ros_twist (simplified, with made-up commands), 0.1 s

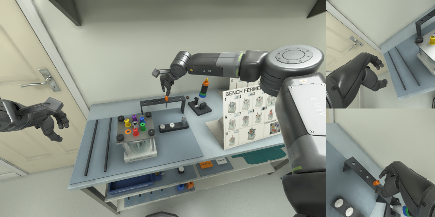R 639 -157 998, 0 -1 -100, 98 21 -1, 15, tips 15 25 124, 15 68 126, 6 43 74, -10 40 66, -21 39 60. L 415 253 1056, 1 0 -100, -100 -8 -1, 40, tips 15 -19 124, 24 -74 126, 6 -74 125, -10 -40 66, -21 -39 59. Base. Head -13 41. Camera 89 -17 1405, 71 -16 -68, -22 -98 1

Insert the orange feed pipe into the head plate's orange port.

right_twist: {linear: {x: 0.025, y: -0.013, z: -0.014}, angular: {x: 0.00, y: 0.00, z: 0.00}}
right_gripper: {position: 0.015}
right_thumb: {thumb_x: 0.000, thumb_y: 0.000, thumb_z: 0.000}
right_index: {index_x: 0.000, index_y: 0.000, index_z: 0.000}
right_middle: {middle_x: 0.000, middle_y: 0.000, middle_z: 0.000}
right_ring: {ring_x: 0.000, ring_y: 0.000, ring_z: 0.000}
right_little: {little_x: 0.000, little_y: 0.000, little_z: 0.000}
left_twist: {linear: {x: 0.000, y: 0.000, z: 0.000}, angular: {x: 0.00, y: 0.00, z: 0.00}}
left_gripper: {position: 0.040}
left_thumb: {thumb_x: 0.000, thumb_y: 0.000, thumb_z: 0.000}
left_index: {index_x: 0.000, index_y: 0.000, index_z: 0.000}
left_middle: {middle_x: 0.000, middle_y: 0.000, middle_z: 0.000}
left_ring: {ring_x: 0.000, ring_y: 0.000, ring_z: 0.000}
left_little: {little_x: 0.000, little_y: 0.000, little_z: 0.000}
cmd_vel: {linear: {x: 0.000, y: 0.000}, angular: {z: 0.00}}
head: {pan: 0.00, tilt: 0.00}
